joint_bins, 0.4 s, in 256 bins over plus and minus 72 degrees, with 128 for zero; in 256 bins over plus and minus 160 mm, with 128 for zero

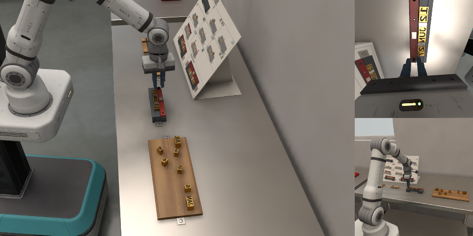R joints -5 21 108 0 51 -102, 549 47 56, 0 0 -100, -95 -30 0, 16. Torso joints 406. Base. Camera 663 -1051 955, -3 72 -70, 100 6 3

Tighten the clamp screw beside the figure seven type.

128 130 129 128 126 123 37 128 128 128 128
